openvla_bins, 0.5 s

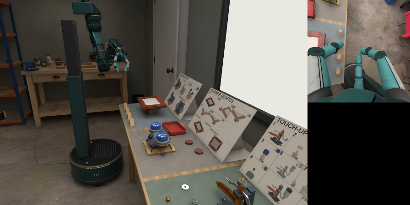R -254 -233 1469, -9 92 -38, -99 -4 12, 34, tips 0 -52 152, 10 6 153, -10 6 153. Base. Camera 609, 0 -94 -33

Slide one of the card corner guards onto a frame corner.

128 128 128 128 128 128 59 128 128 128 128 128 128 128 128 128 128 128 168
